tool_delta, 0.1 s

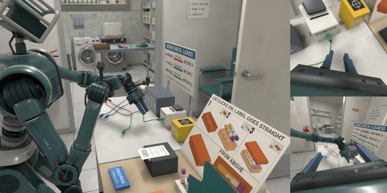R -144 274 974, 9 7 99, 95 -31 -6, 110. L -6 513 1203, 52 82 -23, -40 0 -92, 33. Base. Camera 611, 0 33 94, 100 1 0

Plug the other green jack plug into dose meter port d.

L482515485479500528500 B500500500
